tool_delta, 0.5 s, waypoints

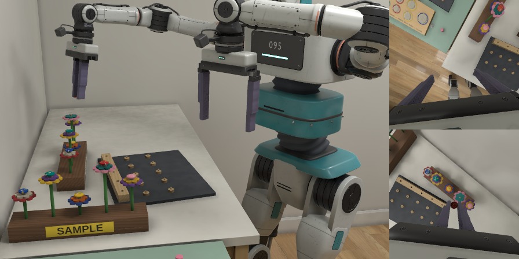R -373 362 1502, -11 99 -11, -66 1 75, 21. L 79 321 1085, 0 100 0, -75 0 66, 128. Camera 602, 0 30 95, 100 -1 0

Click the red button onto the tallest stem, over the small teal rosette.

R518522509499501501491 L500500500
